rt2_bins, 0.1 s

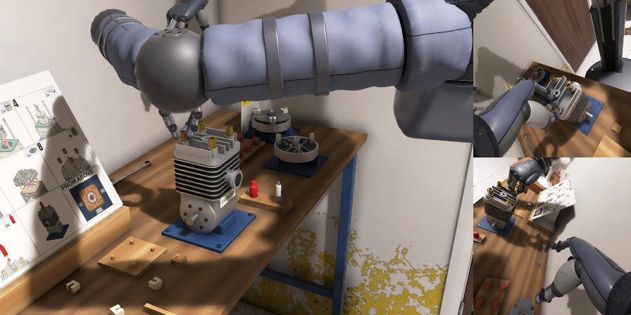R 601 -326 1092, 0 0 -100, 48 88 0, 96, tips 15 -12 123, 24 104 125, 7 106 125, -10 40 66, -21 39 59. L 509 -2 1017, 0 0 -100, 66 75 0, 5, tips 15 -37 124, 24 -58 126, 6 -55 125, -10 -43 56, -22 -42 51. Base. Camera 175 841 1380, 24 -88 -42, -97 -25 -1

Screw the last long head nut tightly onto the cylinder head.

0 128 128 128 128 128 128 0 128 128 128 128 128 128 128 128 128 128 128 128 128 128 128 128 128 128 127 129 84 255 129 127 128 128 129 128 128 129 128 128 128 128 128 128 128 128 128 128
